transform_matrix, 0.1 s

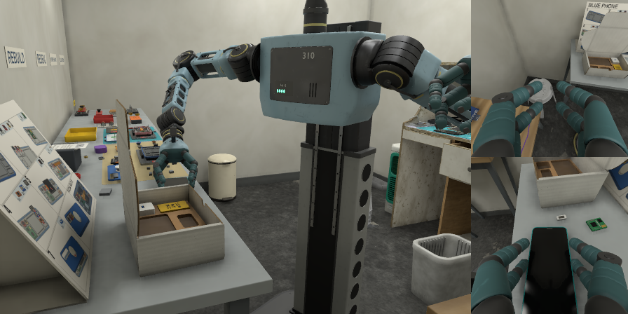R 379 -197 852, 40 65 -64, 85 -53 -1, 58, tips 19 -37 131, 19 37 131, -19 41 131, -19 -41 131. L 327 428 1095, 79 -22 -57, -27 -96 0, 20, tips 19 18 131, 19 -18 131, -19 -18 131, -19 18 131. Base. Camera 906 578 1166, -67 -69 -26, -72 70 0
right matrix: 0.342 0.851 0.399 0.379 0.544 -0.526 0.654 -0.197 0.766 -0.007 -0.643 0.852; gripper: 0.058; thumb: 0.019 -0.037 0.131; index: 0.019 0.037 0.131; middle: -0.019 0.041 0.131; ring: -0.019 -0.041 0.131
left matrix: 0.552 -0.266 0.790 0.327 -0.154 -0.964 -0.217 0.428 0.819 -0.002 -0.573 1.095; gripper: 0.020; thumb: 0.019 0.018 0.131; index: 0.019 -0.018 0.131; middle: -0.019 -0.018 0.131; ring: -0.019 0.018 0.131
base: 0.000 0.000 0.000

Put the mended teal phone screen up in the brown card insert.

right matrix: 0.342 0.851 0.399 0.379 0.544 -0.525 0.654 -0.198 0.766 -0.007 -0.643 0.857; middle: -0.019 0.025 0.130; ring: -0.019 -0.024 0.130
left matrix: 0.553 -0.266 0.789 0.327 -0.155 -0.964 -0.216 0.428 0.818 -0.003 -0.575 1.096; thumb: 0.019 0.018 0.130
